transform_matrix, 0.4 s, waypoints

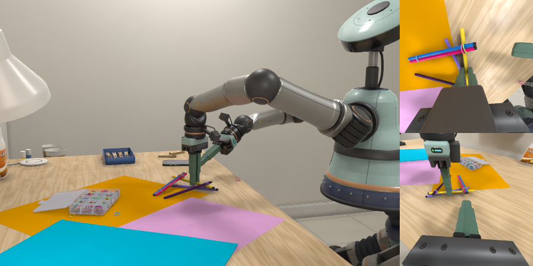R 512 243 58, 26 85 -45, 95 -30 -2, 0. L 478 341 24, 2 -1 -100, -15 -99 1, 7. Camera -229 1531 417, 49 -85 -17, -87 -50 0
right matrix: 0.153 0.953 0.261 0.512 0.425 -0.302 0.853 0.243 0.892 -0.020 -0.451 0.058; gripper: 0.000
left matrix: 0.989 -0.147 0.018 0.478 -0.147 -0.989 -0.009 0.341 0.019 0.007 -1.000 0.024; gripper: 0.007

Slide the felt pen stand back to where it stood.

left matrix: 0.981 -0.196 0.013 0.502 -0.196 -0.981 -0.009 0.341 0.015 0.006 -1.000 0.024; gripper: 0.000
